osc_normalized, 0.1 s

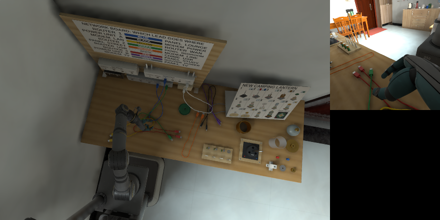R 452 -67 125, 33 -65 -68, -92 -38 -8, 15, tips 13 20 105, 13 59 105, 5 36 62. Base. Camera 322 -166 1356, 19 2 -98, 18 -98 1

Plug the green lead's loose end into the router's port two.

[-0.017, -0.044, -0.020, -0.011, 0.014, -0.111, 0.64, 0.000, 0.000, 0.000, 0.000, 0.000, 0.000, 0.000, 0.000, 0.000, 0.000, 0.000, 0.000]
